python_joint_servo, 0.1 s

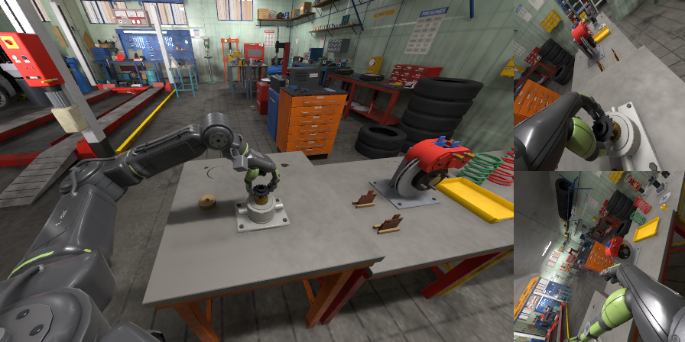R joints -5 49 69 128 105 -75 90, 324 -368 320, 44 89 7, 89 -42 -19, 96, tips 15 -12 123, 21 106 124, 4 106 125, -13 107 122, -28 104 102. L joints 81 57 -63 115 84 -74 12, 461 175 118, 2 2 -100, -72 69 0, 47, tips 16 -14 124, 24 -76 125, 6 -77 125, -10 -42 56, -22 -42 51. Torso joints 328. Base. Head 23 36. Camera 101 34 463, 74 32 -59, 40 -92 0
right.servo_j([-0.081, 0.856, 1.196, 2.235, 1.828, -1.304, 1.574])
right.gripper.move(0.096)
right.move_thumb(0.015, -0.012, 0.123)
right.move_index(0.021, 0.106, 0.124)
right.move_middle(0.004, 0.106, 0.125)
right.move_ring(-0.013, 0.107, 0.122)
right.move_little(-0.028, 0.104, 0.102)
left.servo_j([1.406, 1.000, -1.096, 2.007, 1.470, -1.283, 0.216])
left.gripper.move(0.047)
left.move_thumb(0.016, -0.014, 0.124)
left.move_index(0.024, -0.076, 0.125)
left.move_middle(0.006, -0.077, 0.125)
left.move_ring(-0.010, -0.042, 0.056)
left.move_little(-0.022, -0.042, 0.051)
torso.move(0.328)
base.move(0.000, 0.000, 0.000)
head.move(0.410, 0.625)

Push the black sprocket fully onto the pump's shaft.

right.servo_j([-0.083, 0.849, 1.196, 2.237, 1.827, -1.305, 1.568])
left.servo_j([1.398, 1.009, -1.129, 2.015, 1.453, -1.248, 0.217])
left.gripper.move(0.032)
left.move_thumb(0.016, -0.026, 0.123)
left.move_index(0.023, -0.070, 0.124)
left.move_middle(0.006, -0.071, 0.124)
left.move_ring(-0.010, -0.041, 0.057)
left.move_little(-0.021, -0.042, 0.051)
torso.move(0.330)
